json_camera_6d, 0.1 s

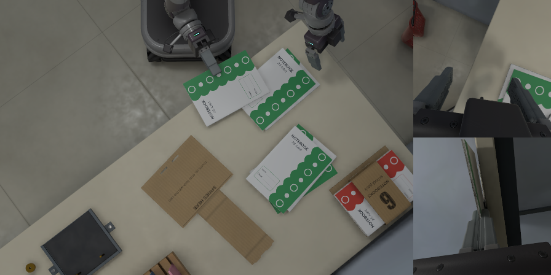R 26 -192 1382, 50 86 -9, -1 11 99, 2. L 335 -239 1325, 34 37 86, -63 77 -8, 94. Base. Camera 1362, 0 -11 -99
{"right": {"position": [0.026, -0.192, 1.382], "rotation": [-0.869, 0.491, -0.060, -0.008, 0.106, 0.994], "gripper": 0.002}, "left": {"position": [0.335, -0.239, 1.325], "rotation": [0.695, 0.520, -0.496, -0.633, 0.771, -0.078], "gripper": 0.094}, "base": [0.000, 0.000, 0.000]}

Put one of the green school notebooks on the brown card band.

{"right": {"position": [0.024, -0.195, 1.370], "rotation": [-0.868, 0.492, -0.063, -0.013, 0.105, 0.994], "gripper": 0.000}, "left": {"position": [0.335, -0.239, 1.326], "rotation": [0.695, 0.521, -0.496, -0.633, 0.771, -0.078], "gripper": 0.094}, "base": [0.000, 0.000, 0.000]}
